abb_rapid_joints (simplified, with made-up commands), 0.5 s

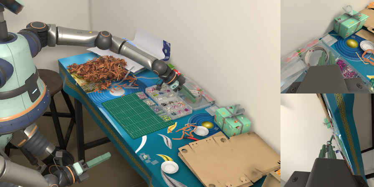R joints 80 60 -125 95 -120 -44 -46, 512 -174 831, 59 81 1, -40 30 -87, 9. L joints 81 30 -99 42 66 -32 39, 756 347 798, 74 11 -66, 14 -99 0, 10. Torso joints 235. Camera 868 -1152 1808, -20 81 -56, 96 26 4
T_ROB_R: MoveAbsJ [80.3,60.3,-124.6,95.3,-119.9,-44.0,-46.5], v10, fine, tool0;
T_ROB_R: g_MoveTo 9.5;
T_ROB_L: MoveAbsJ [81.3,29.7,-98.9,41.8,65.7,-32.1,38.8], v10, fine, tool0;
T_ROB_L: g_MoveTo 10.5;
Set_torso [235.4];

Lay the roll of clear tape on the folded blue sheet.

T_ROB_R: g_MoveTo 9.7;
T_ROB_L: g_MoveTo 7.4;
